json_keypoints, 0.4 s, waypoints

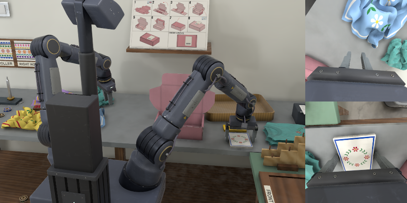R 433 -525 16, 20 2 -98, -13 99 -1, 110. L 478 129 137, 24 0 -97, 63 76 15, 30. Base. Camera -1016 -443 801, 90 21 -39, 22 -98 -1
{"right": {"points": [409.1, -527.7, 133.3, 442.0, -589.7, 16.3, 424.9, -460.8, 15.4]}, "left": {"points": [449.1, 129.5, 253.9, 493.6, 148.0, 141.2, 462.3, 109.8, 133.7]}, "base": [0.0, 0.0, 0.000]}

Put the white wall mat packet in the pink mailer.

{"right": {"points": [409.0, -528.2, 133.3, 441.4, -587.4, 16.1, 424.9, -463.7, 15.5]}, "base": [0.0, -0.1, 0.000]}
